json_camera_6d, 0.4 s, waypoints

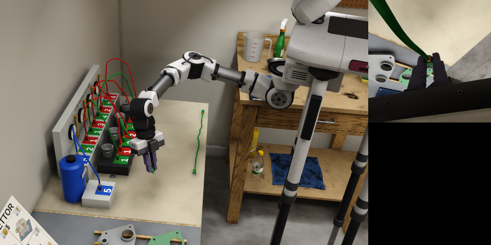R -114 158 1447, 12 92 37, 76 -33 56, 12. Base. Camera 1087, 5 -83 -55
{"arm": {"position": [-0.114, 0.158, 1.447], "rotation": [-0.638, -0.213, 0.740, 0.761, -0.325, 0.562], "gripper": 0.012}, "base": [0.000, 0.000, 0.000]}

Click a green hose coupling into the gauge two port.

{"arm": {"position": [-0.206, 0.047, 1.402], "rotation": [-0.639, -0.546, 0.541, 0.757, -0.325, 0.567], "gripper": 0.000}, "base": [0.000, 0.000, 0.000]}
